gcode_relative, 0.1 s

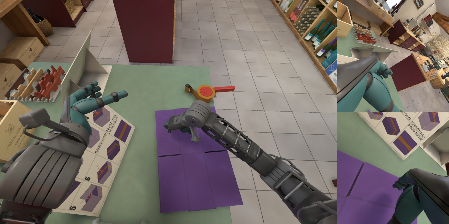R 467 -206 101, -2 -31 -95, 62 74 -26, 96, tips 15 -12 123, 21 102 125, 4 107 125, -12 107 122. L 511 6 461, 48 -85 -22, -79 -53 31, 96, tips 15 12 123, 21 -106 124, 4 -106 125, -13 -107 122. Base. Head -25 58. Camera 222 -29 754, 48 -22 -85, -42 -91 0

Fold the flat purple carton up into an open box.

T1 G91 G1 X-9.1 Y20.7 Z-5.0 A1.1 B1.3 C3.5 S96.0
